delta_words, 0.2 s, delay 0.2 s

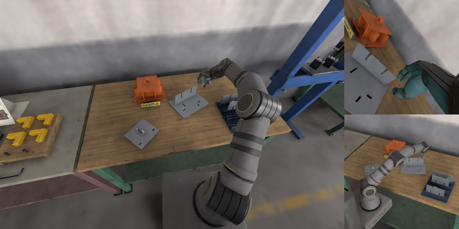R 185 545 653, -1 100 7, -51 -6 86, 24, tips 13 21 104, 20 58 105, 6 58 105. Base. Camera 696, 0 79 61, 100 0 0

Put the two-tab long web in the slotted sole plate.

R right 112 down 1 near 13 cw 10 tipleft 1t500500500i500501500m500500500 B500500500
